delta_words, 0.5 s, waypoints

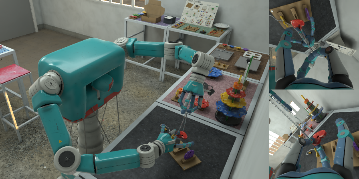R 216 707 758, 71 11 70, -7 99 -8, 0, tips 0 -6 122, 75 0 122, 0 8 123, -83 0 119. L 232 565 742, -26 84 -47, 87 0 -49, 0, tips 0 3 112, 75 0 122, 0 -5 113, -75 0 122. Base. Camera 817, 2 53 85, 100 -3 0

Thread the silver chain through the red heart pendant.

R up 5 close 1t500514491i500500500m500478485r498500498 L open 1t500493494i500500500m500512491r499500500 B500500500
